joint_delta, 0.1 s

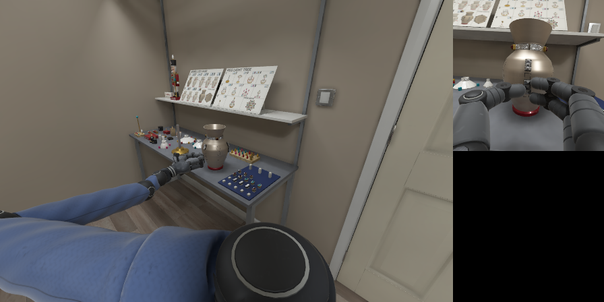R joints 85 -9 110 104 -23 20 7, 510 -919 873, -39 -91 13, -92 39 0, 7, tips 0 -17 159, 15 13 160, -15 13 160. Torso joints 432. Base. Head -72 22. Camera 84 -93 1285, 28 -88 -38, -95 -31 0

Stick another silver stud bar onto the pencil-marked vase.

R493511495490499504498493t500506497i500496498m500496497 B500500500 E500500
